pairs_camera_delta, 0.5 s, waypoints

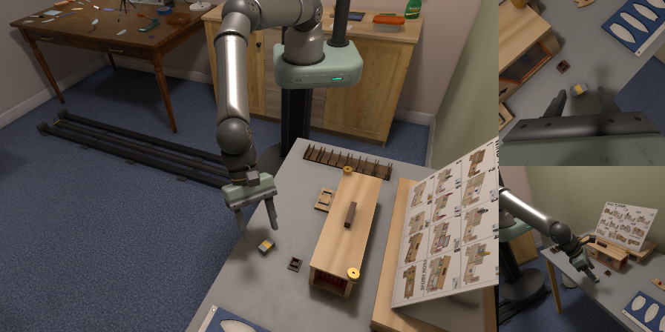R 25 146 738, 26 94 21, -92 31 -26, 60. Base. Camera 671, -6 -73 -68

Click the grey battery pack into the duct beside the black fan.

position x=-5 y=-3 z=+2 rotation rx=-1.4 ry=-16.1 rz=-15.7 | base forward=+0 left=+0 turn_left=+0.0
